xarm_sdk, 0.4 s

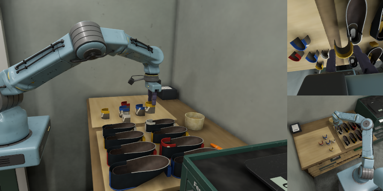R 651 9 144, -1 -1 -100, 1 -100 1, 43. Camera 357 -820 416, 29 92 -28, 96 -29 3
arm.set_servo_cartesian([651.3, 8.7, 143.5, 179.5, 0.6, 0.7])
arm.set_gripper_position(503)

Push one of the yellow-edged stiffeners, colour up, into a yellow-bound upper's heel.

arm.set_servo_cartesian([648.3, -96.0, 140.0, 179.7, 0.7, 0.1])
arm.set_gripper_position(439)
